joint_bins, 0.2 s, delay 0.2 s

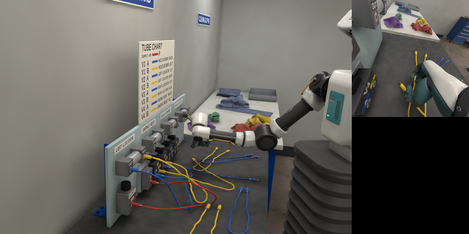R joints 31 18 65 -25 -102 127, 477 -512 925, 28 -23 -93, -69 -72 -3, 10, tips 17 29 107, 18 65 108, 7 44 74, -10 40 66, -21 39 60. Torso joints 425. Base. Camera 728 1016 1510, -9 -96 -26, -100 8 3

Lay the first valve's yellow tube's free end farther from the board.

128 127 123 127 132 131 28 128 128 128 128 128 128 128 128 128 128 128 128 128 128 128 128 128 128 128
